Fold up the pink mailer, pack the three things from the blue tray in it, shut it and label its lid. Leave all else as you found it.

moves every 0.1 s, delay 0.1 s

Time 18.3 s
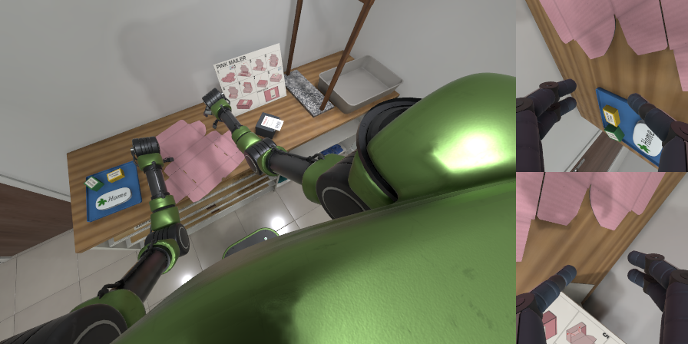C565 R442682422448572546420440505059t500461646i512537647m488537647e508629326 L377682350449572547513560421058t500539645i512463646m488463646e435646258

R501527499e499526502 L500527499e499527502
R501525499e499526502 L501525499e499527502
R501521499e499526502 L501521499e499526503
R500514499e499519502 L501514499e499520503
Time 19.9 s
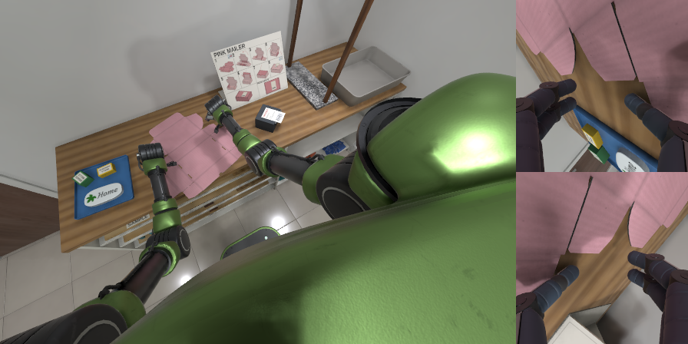C565 R444689420449572547420440505054t500466645i512537647m488537647e509631324 L378690348448571547512561421053t500534644i512463646m488463646e436647255

R528503469500508500500t500493501 L512502490500509500500t500508501
R530503467499509500500t500492501 L512502490500510500500t500509501
R531503466499510500500t500490501 L512502491500511499500t500511501
R531503466499510500500t500490501 L513502491500511499500t500512501
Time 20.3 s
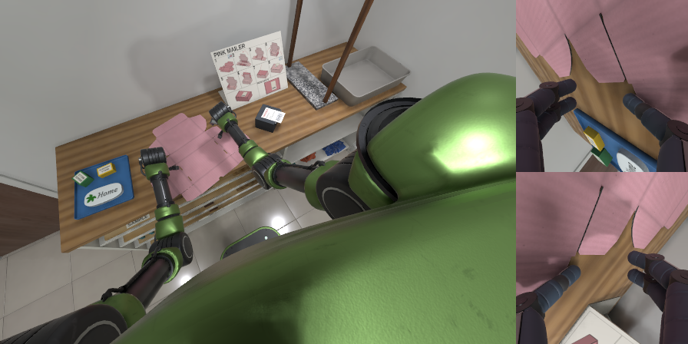C565 R452689411453571552421440511054t500466645i512537647m488537647e517641313 L381690346453571552504560420053t500533645i512463646m488463646e438649250

R531503466499510500500t500489501 L512503491500511499500t500512501
R530503466499510500500t500488501 L512503491500511500500t500512501
R530504466499510500500t500488500 L512504491499511500500t500513501
R531504466499510500500t500487500 L512504490499510499500t500514501
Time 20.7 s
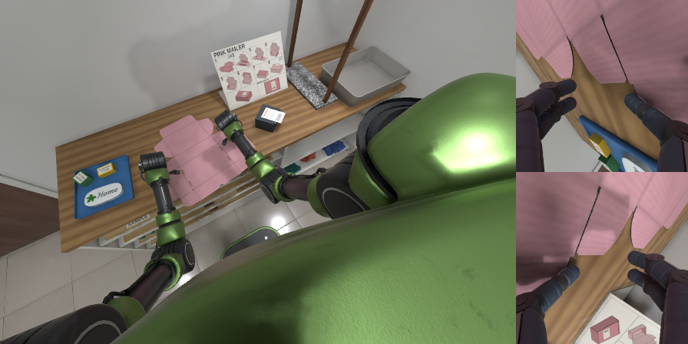C565 R461689401458571557423439520055t500465645i512537647m488537647e524647303 L385689344460571558494561421055t500535645i512463646m488463646e440650245

R532504466499509499500t500487500 L512504490499508499500
R531504466499509499500t500486500 L510504490500506499500t500515501
R525505471499507500500 L509505490
R518505477t500486500 L507505490t500516500
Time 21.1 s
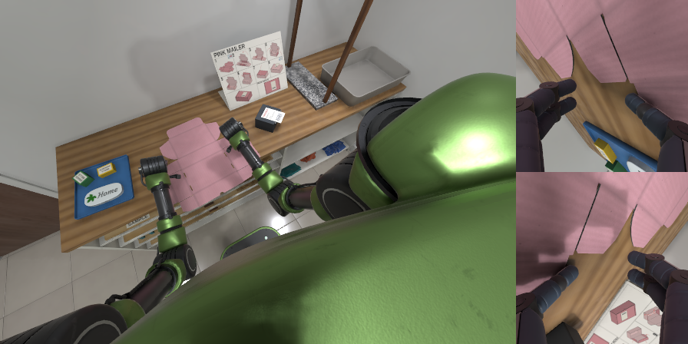C565 R471689392465571561425440527057t500463645i512537647m488537647e530651294 L388689342465571561487560421056t500536646i512463646m488463646e441652242

R511505485 L505505492499501499500t500516500
R506502491t500486501 L503503495
R502490497t500485501 L501491499t500517500
R499478501 L499479502
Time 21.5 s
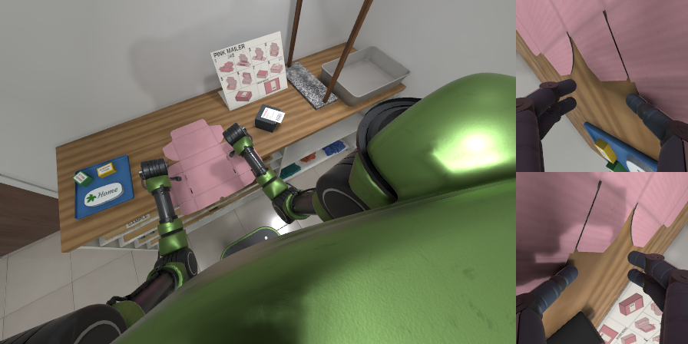C565 R474689388466571561426439529058t500462645i512537647m488537647e532652291 L389689340466571561486560421057t500537646i512463646m488463646e441652241

R499478503t500487500 L499478502
R499483502t500500499 L499483502t500501500
Rt500509500 Lt500490500
Rt500511500 Lt500488500
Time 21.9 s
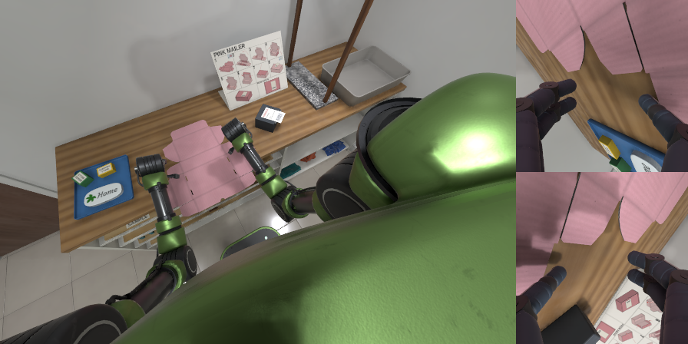C565 R474683388466572561426440530071t500450646i512537647m488537647e531652292 L389684340466572560486560421072t500552646i512463646m488463646e441651242

Rt500508500 Lt500491500
hold
Rt500502500 Lt500498500 B496500500
B483501500
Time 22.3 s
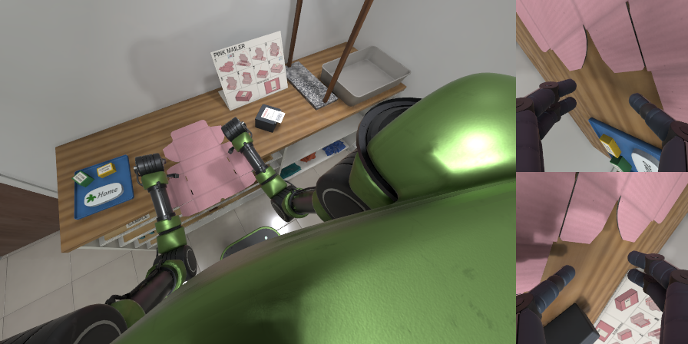C565 R474683388466572561426440530060t500460646i512537647m488537647e531652292 L389683341466572561486560421060t500540646i512463646m488463646e441651242

B467501499
B457502499
B457502499
B467502499
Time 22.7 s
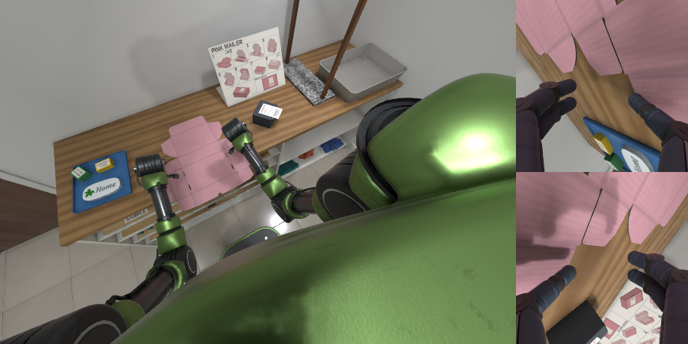C565 R474683387466572561426440530059t500461646i512537647m488537647e533652289 L389683340466572561486560421059t500539646i512463646m488463646e442652239

B485501500
hold
hold
hold
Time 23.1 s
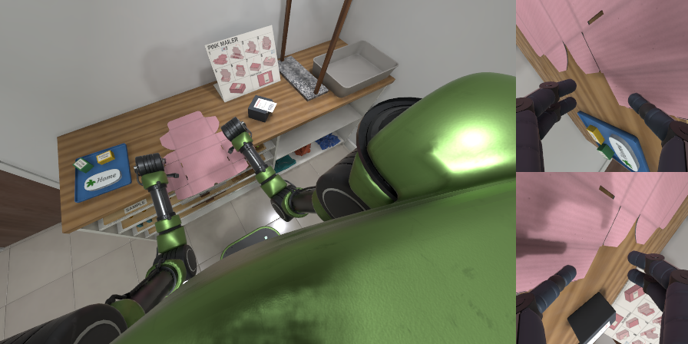C565 R473683389466572561426440530059t500461646i512537647m488537647e530651294 L388683341466572561486560421059t500539646i512463646m488463646e440651244

hold
hold
hold
hold
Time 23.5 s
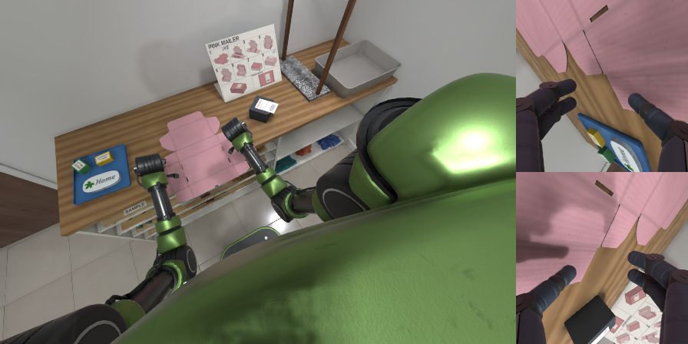C565 R474682388466572561426440530059t500461646i512537647m488537647e531652292 L389683340466572561486560421059t500539646i512463646m488463646e441651242

hold
hold
hold
hold
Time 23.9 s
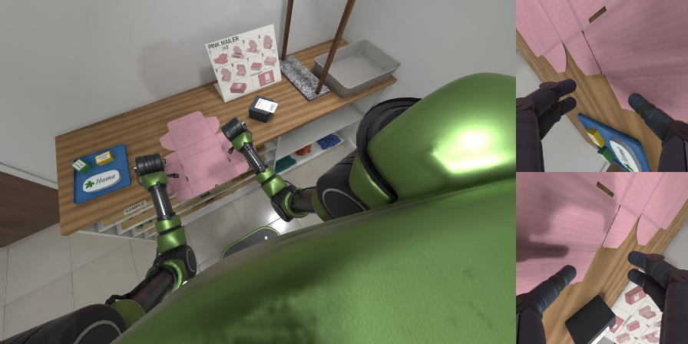C565 R474683388466572561426440530059t500461646i512537647m488537647e531651292 L389683341466572560486560421059t500539646i512463646m488463646e441651242

hold
R500497476506504503500t500504500i500496500m500496500 L495498506502506497500t500496500i500504500m500504500
R499496454512507506500t500507500i500494500m500494500 L489496514504512493500t500495500i500505500m500505500
R499496434517510509500t500509498i500493499m500493499 L484494521506516490500t500495500i500505500m500505500
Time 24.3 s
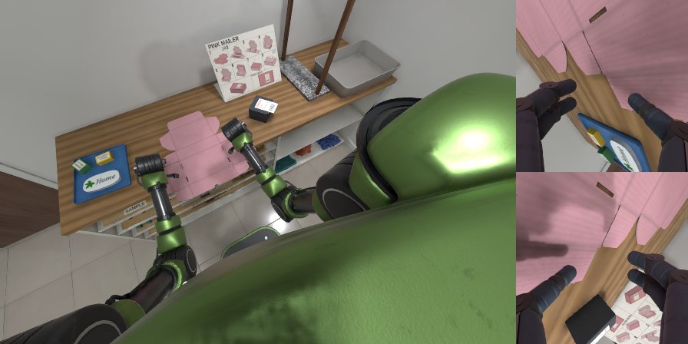C565 R474683385466570563428438530056t500463646i512536647m488536647e534653287 L388683341469572562485561422056t500538646i512464647m488464647e439651243

R499495428518510512500t500503500i500497500m500497500 L483493522507518490500t500496499i500502500m500502500
R501499426517509514500t500504500i500495500m500495500 L483493523509518490500t500485496i500511498m500511498
R502503427516507516500t500508499i500493499m500493499 L483494525510518491500t500495499i500504500m500504500
R503507428514505519500t500523493i500482496m500482496 L482494527512517491500t500502501i500500501m500500501
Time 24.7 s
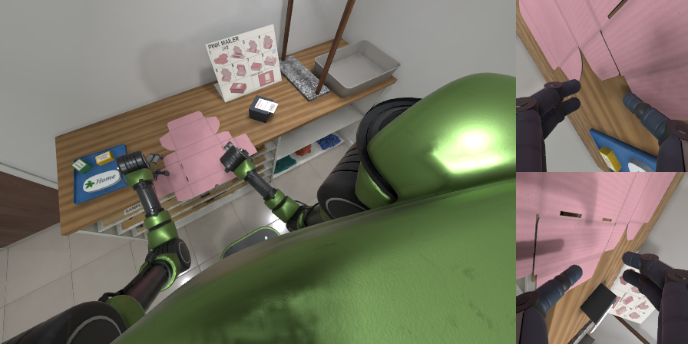C565 R474681365467554578438426525045t500469645i512531647m488531647e547655273 L384681349488570571479568430044t500531645i512469646m488469646e435649247

R504509429513504521500t500504499i500496499m500496499 L482496528513516492500i500496501m500496501
R505511429510503523500t500494502i500503501m500503501 L482497529515515492500t500504501
R504513429508502524500 L483498530516514493500
R500517432505500525500 L484499531517512495500
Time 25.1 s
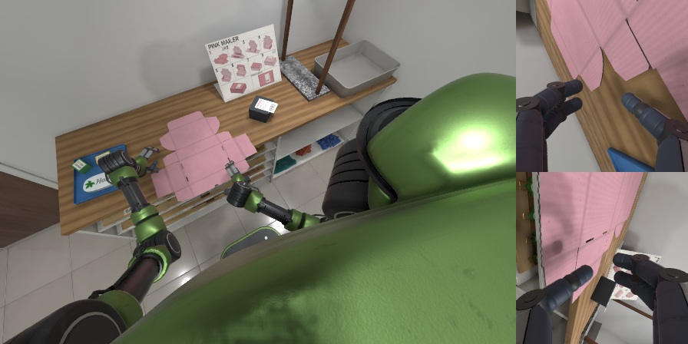C565 R474684339461531587460410515031t500476644i512524646m488524646e573650266 L378680359511557581474580447045t500532645i512469647m488469647e425644254

R494522439503499525500 L485501533519510496500
R481530463500498523500 L486504535520508497500
R471534489499497519500 L486505534520506498500
R473527503498498513500 L490503525515504499500
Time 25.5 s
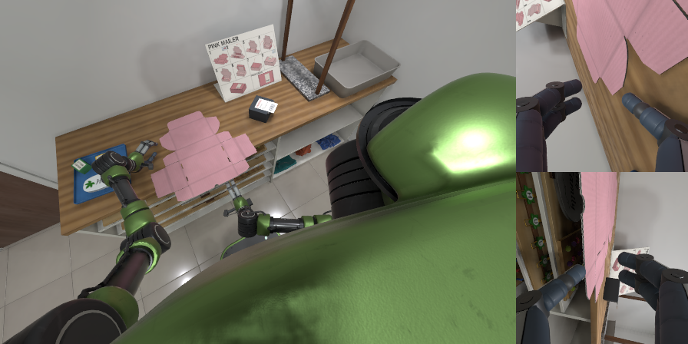C565 R472690322455518588483402511037t500472645i512526646m488526646e579648273 L373680369523541588473590465046t500532645i512469647m488469647e419641258

R484515505 L494501513
hold
hold
hold
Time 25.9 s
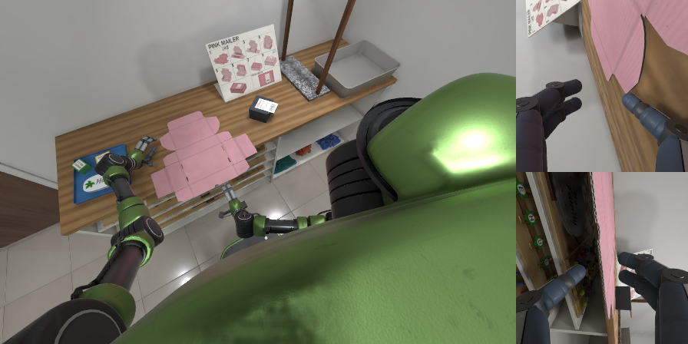C565 R466696323452514587494401512037t500472645i512526646m488526646e575650272 L371681376527529592473594478046t500532645i512469647m488469647e416637261

hold
hold
R497500505t500504500i500497500m500497500
R494501510i500496500m500496500 L501499499
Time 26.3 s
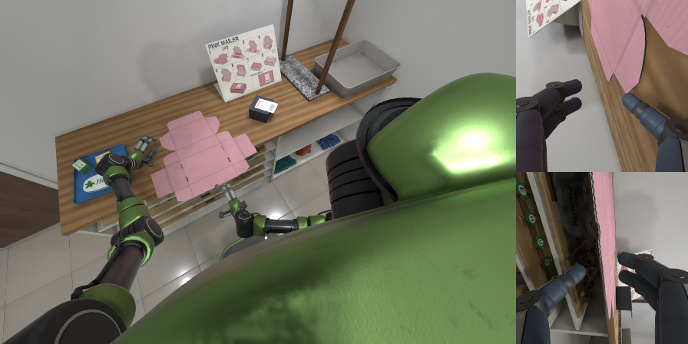C565 R466696323452514587494401513037t500472645i512526646m488526646e575650272 L371681376526529592473594478046t500532645i512469647m488469647e415637262

R491501515t500505500i500496500m500496500 L501499498
R490501517t500505500i500496500m500496500
R490501517t500504500i500496500m500496500
R491501516t500504500i500496500m500496500
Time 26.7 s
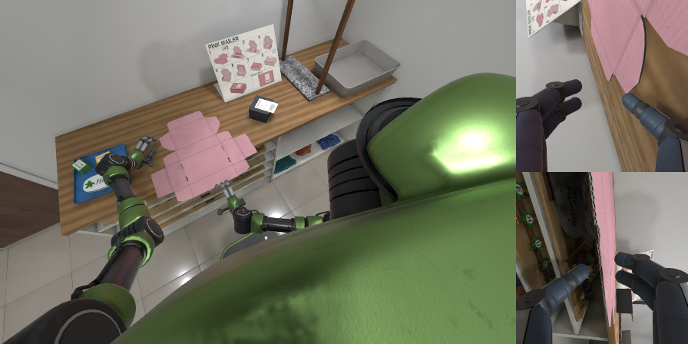C565 R463697328452514587494401513026t500478645i512522646m488522646e571651270 L371681376526529592472594478046t500532645i512469647m488469647e415637261

R494501511t500504500i500496500m500496500
Rt500504500i500496500m500496500
Rt500504500i500496500m500496500
Rt500504500i500496500m500496500
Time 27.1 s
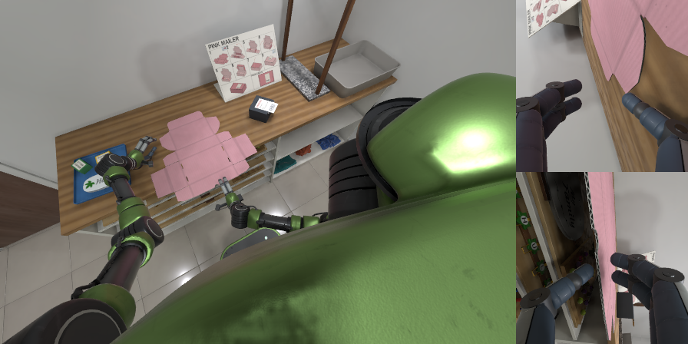C565 R461697332452514587493401513017t500483645i512517646m488517646e569652269 L371681376526529592473594478046t500532645i512469647m488469647e415638261

Rt500504500i500496500m500496500
Rt500504500i500496500m500496500
Rt500504500i500496500m500496500
R501500500501500500500t500504500i500496500m500496500
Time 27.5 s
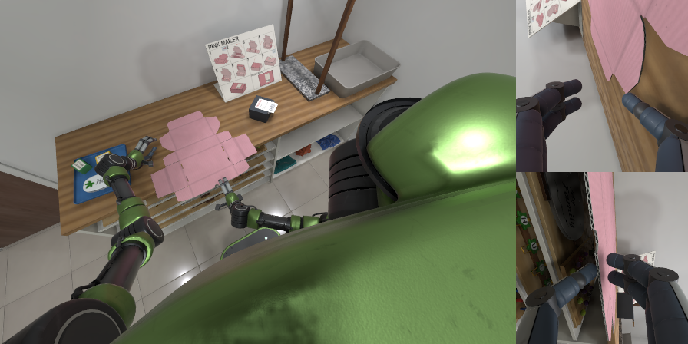C565 R461697332452514587493401513008t500488645i512512646m488512646e569652269 L371681376526529592473594478046t500532645i512469647m488469647e415638261

R500505501504500501500t500505500i500496500m500496500
R500510501506500503500t500501500i500496500m500496500
R499515502508500505500t500499500i500496500m500496500
R499517502509500505500t500506497i500496498m500496498
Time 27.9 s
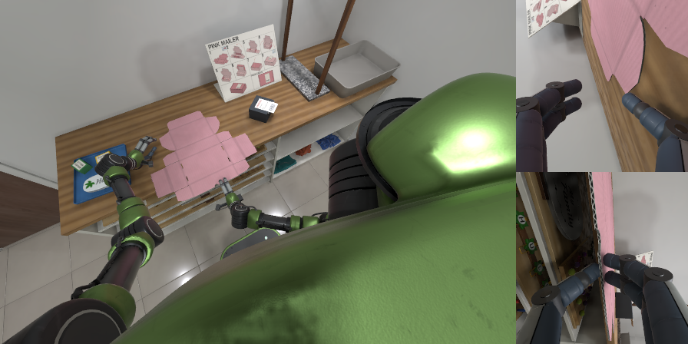C565 R460699332452510587495400508001t500491646i512509647m488509647e568652269 L371681376526529592473594478046t500532645i512469647m488469647e415638261

R499518502510500505500t500520489i500487493m500487493
R499518502509500505500t500531481i500479488m500479488
R499518502509500505500t500531479i500476486m500476486
R500518501508499505500
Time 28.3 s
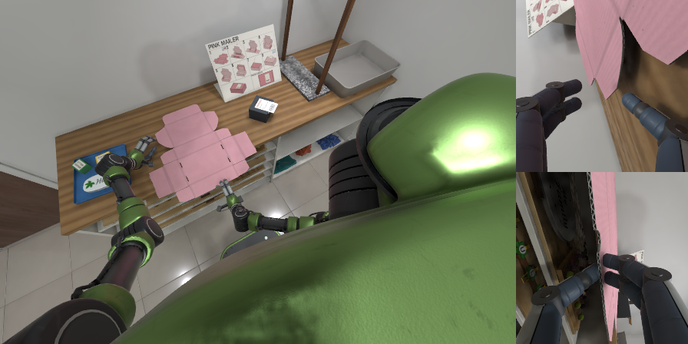C565 R460704333452499588500400499000t500493644i512508646m488508646e565653270 L371681376526529592473594478046t500532645i512469647m488469647e415637261

R500513500506499503500
hold
L501499499
hold
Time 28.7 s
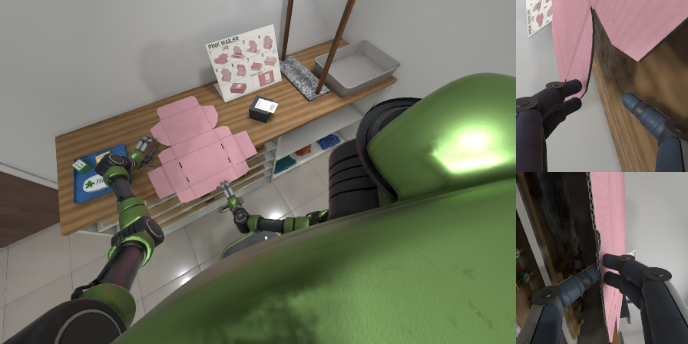C565 R460708333451489587505401490000t500493644i512508645m488507645e561653271 L371681376526529592473594478046t500532645i512469647m488469647e415637261

hold
Lt500491500m500490500
Lt500480500m500475500
Lt500482500m500479501
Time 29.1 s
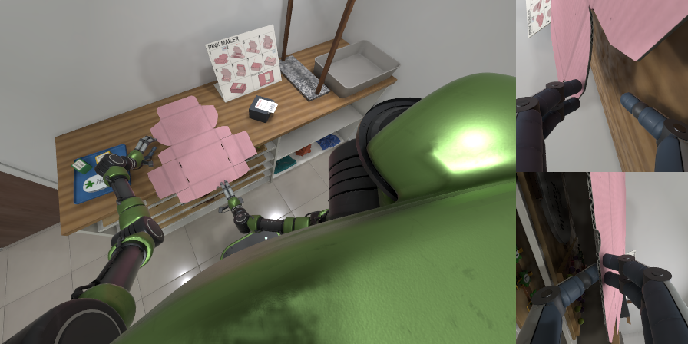C565 R460708333451489587505401490000t500493644i512508645m488507645e561653271 L371681375526529592473594478042t500524646i512469647m488460647e415638261

Lm500484500
Lm500489500
Lm500490500
Lm500491500
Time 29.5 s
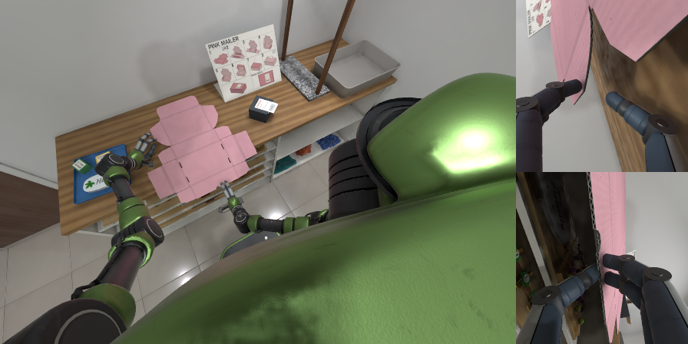C565 R460708333451489587505401490000t500493644i512508645m488507645e561653271 L371681375526529592473594478040t500513646i512469647m488440648e415638261

Lm500492500
Lm500492499
Lm500492499
Lm500492498
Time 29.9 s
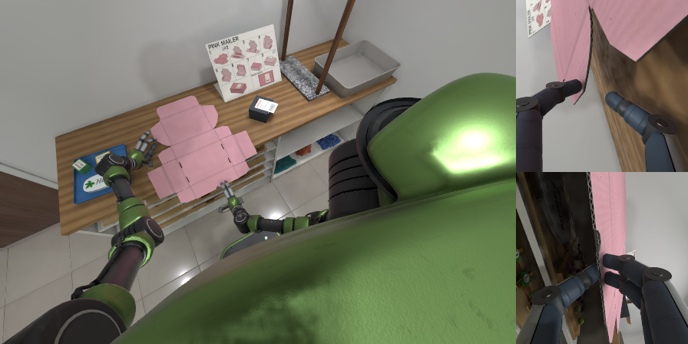C565 R460708333451489587505401490000t500493644i512508645m488507645e561653271 L371681375526529592473594478045t500512645i512469647m488430647e415638261

Lm500494499
hold
hold
L505496508
L510493518
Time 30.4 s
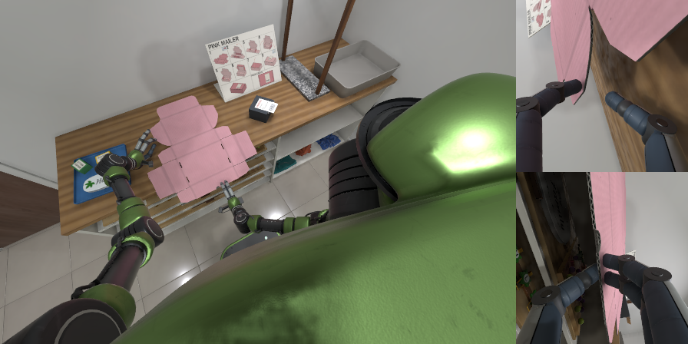C565 R460708333451489587505401490000t500493644i512508645m488507645e561653271 L371681375526529592473594478049t500512645i512469647m488424646e415638261

L515490526
L516488527
L514487519
L510484511
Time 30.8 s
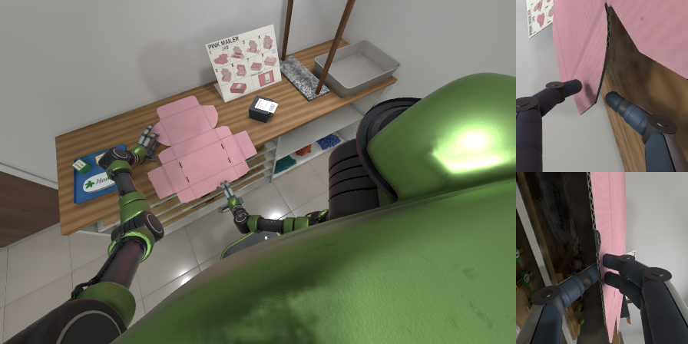C565 R460708333451489587505401490000t500493644i512508645m488507645e561653271 L375679382526529592472594478049t500512645i512469647m488424646e416635266

L506488503
L503492500
R500500500
hold
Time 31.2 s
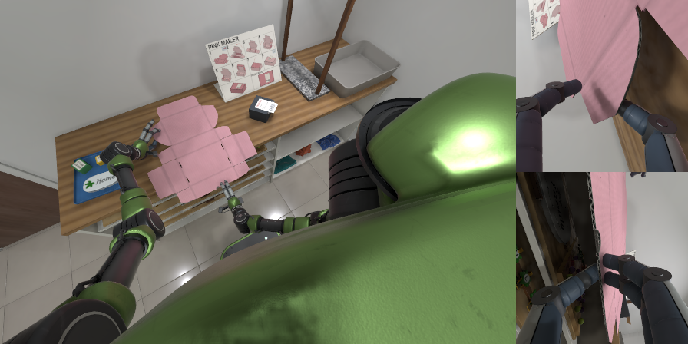C565 R460708333451489587505401491000t500493644i512508645m488507645e561653271 L377675385526529592473594478049t500513646i512469647m488424646e417635267

hold
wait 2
Rt500516491i500487494m500487494
Rt500501500i500499500m500499500
Rt500499500i500501500m500501500
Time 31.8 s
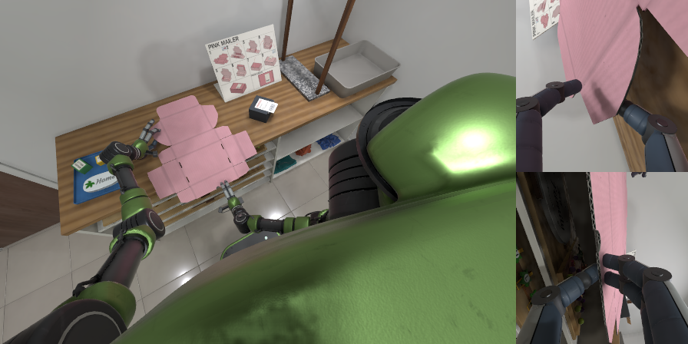C565 R460708333451489587505401491000t500493644i512508645m488508645e561653271 L377674385526529592473594478049t500513646i512469647m488424646e416635267

Rt500498500i500503500m500503500
Rt500497499i500504500m500504500
Rt500492499i500508500m500509500
Rt500482501i500517501m500517501
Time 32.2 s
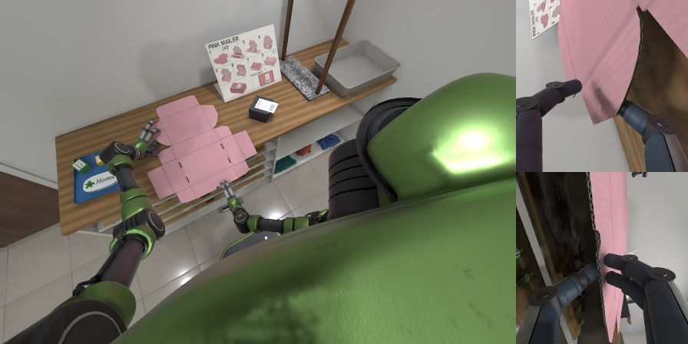C565 R460708333451490587505401491008t500488644i512513646m488513646e561653271 L377674385526529592473594478049t500513646i512469647m488424646e417635267

Rt500476501i500523501m500523501
Rt500479501i500520501m500520501
Ri500513500 Lt500499500
hold
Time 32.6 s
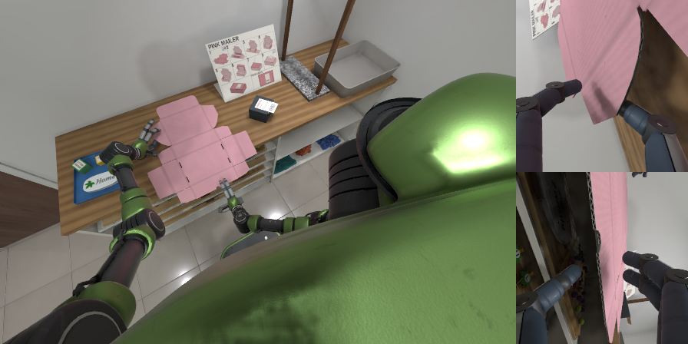C565 R460708333451490587505401491055t500463646i512535647m488535647e561653271 L377674385526529592473594478049t500513646i512469647m488424646e417635267

hold
hold
Lt500500499
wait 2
R504500494
R510501483
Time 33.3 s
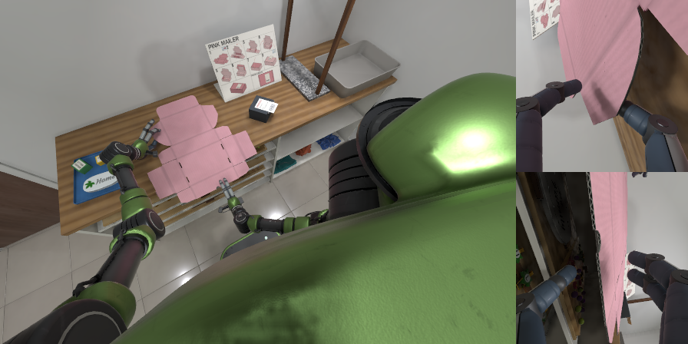C565 R460708333451490587505401491059t500462646i512538647m488537647e562653271 L377674385526529592473594478048t500512645i512469647m488424646e417635267

R513498476502499497500 Lt500500501
R513489476506498491500
R510477483511496483500 Lt500500502
R506464490514494474500 Lt500499501
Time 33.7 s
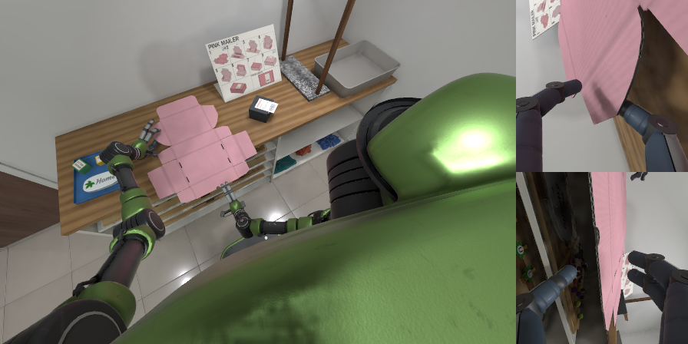C565 R463707327450490586499401488059t500462646i512538647m488537647e567652272 L377674385526529592473594478049t500513646i512469647m488424646e417635267

R502457497516492468500 Lt500498500
R497453503515491464500 Lt500498499
R490458512513491462500 Lt500498498
R483467522510491461500 Lt500499497
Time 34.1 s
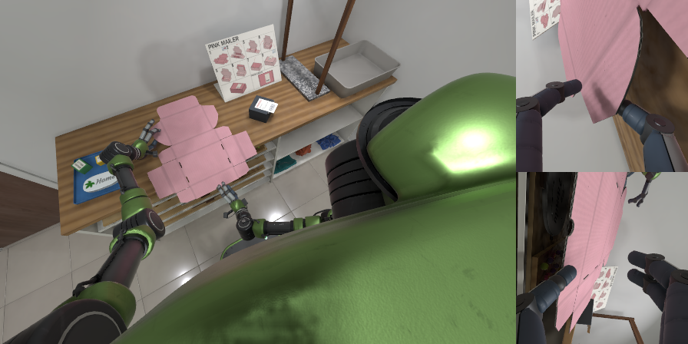C565 R463694326439496579467410470059t500462646i512538647m488537647e572651272 L377674385526529592473594478048t500512646i512469647m488424646e416635267

R477478531507491460500 Lt500500497
R474486536505490460500 Lt500501498
R472492538503490460500 Lt500503500
R472496539500489460500 Lt500503502
